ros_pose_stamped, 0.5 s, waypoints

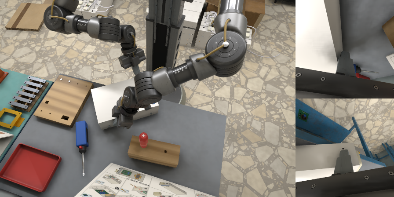R 350 32 55, 26 40 -88, -82 57 1, 0. L 604 45 56, 22 -39 -89, 88 48 1, 0. Base. Camera 847 285 794, -47 -19 -86, -38 92 0
right_pose: {position: {x: 0.3501, y: 0.0318, z: 0.0552}, orientation: {x: -0.450, y: 0.859, z: 0.117, w: 0.215}}
right_gripper: {position: 0.0000}
left_pose: {position: {x: 0.6036, y: 0.0448, z: 0.0564}, orientation: {x: 0.500, y: 0.835, z: -0.112, w: 0.201}}
left_gripper: {position: 0.0000}
base: {forward: 0.0000, left: 0.0000, turn_left: 0.000}

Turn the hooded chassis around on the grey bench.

right_pose: {position: {x: 0.3426, y: 0.0435, z: 0.0592}, orientation: {x: -0.449, y: 0.858, z: 0.119, w: 0.221}}
right_gripper: {position: 0.0003}
left_pose: {position: {x: 0.6072, y: 0.0313, z: 0.0581}, orientation: {x: 0.503, y: 0.833, z: -0.118, w: 0.200}}
